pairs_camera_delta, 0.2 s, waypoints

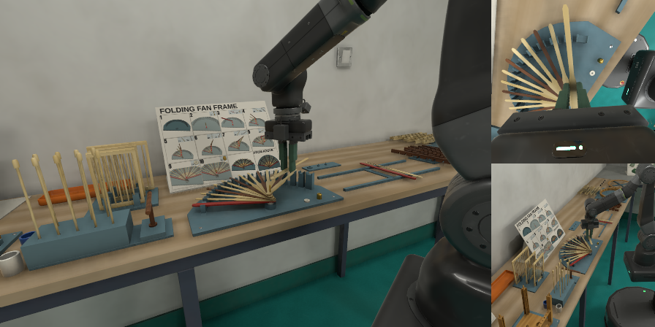R 113 7 609, 6 96 28, 79 12 -61, 13. Base. Camera 266, -6 -96 -27

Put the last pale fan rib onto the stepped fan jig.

position x=-10 y=+10 z=+0 rotation rx=-0.1 ry=+1.6 rz=+0.6 grip=-4 | base forward=+0 left=-1 turn_left=+0.1
